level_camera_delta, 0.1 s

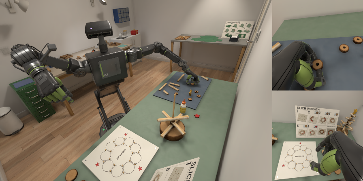R -302 293 432, 38 90 19, 47 -1 -88, 18, tips 15 23 124, 15 70 125, 6 43 75, -10 40 66, -21 39 60. L 457 651 1010, -13 89 -44, -96 0 29, 15, tips 17 -24 106, 17 -66 107, 6 -43 71, -10 -41 63, -21 -39 57. Base. Camera 671, -5 55 84, 100 9 0

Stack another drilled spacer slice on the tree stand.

R500500500500500500499t500500500i500500500l500500500 L490475483500500500499t500499500i500502499m500500501r500500500l500500500 B500500500
